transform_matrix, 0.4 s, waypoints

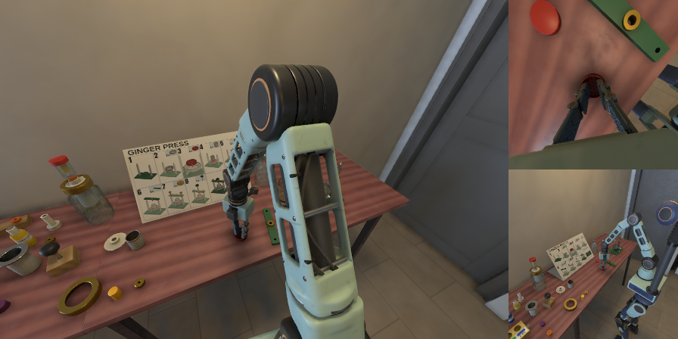R 439 63 940, 0 0 -100, -67 -74 0, 22. Base. Camera 5 114 1574, 78 -19 -60, -24 -97 0
matrix: 0.744 -0.668 -0.002 0.439 -0.668 -0.744 0.000 0.063 -0.002 0.001 -1.000 0.940; gripper: 0.022
base: 0.000 0.000 0.000

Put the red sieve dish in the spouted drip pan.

matrix: 0.739 -0.674 0.001 0.439 -0.674 -0.739 0.001 0.063 0.000 -0.001 -1.000 0.944; gripper: 0.023
